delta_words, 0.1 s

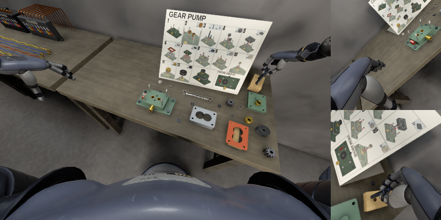R 531 412 487, 0 100 0, -35 0 94, 2, tips 16 38 124, 24 57 125, 6 53 125, -10 43 56, -22 42 51. L -391 312 290, 0 100 0, -52 0 -86, 96, tips 15 12 123, 21 -106 124, 4 -106 125, -13 -107 122, -28 -104 102. Base. Head 1 58. Camera 1405, 0 85 52, 100 0 0

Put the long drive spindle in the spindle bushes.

R left 44 up 6 near 21 ccw 3 close 2t501509496i499493498m500497498r500501500l500500500 L right 0 B500500500
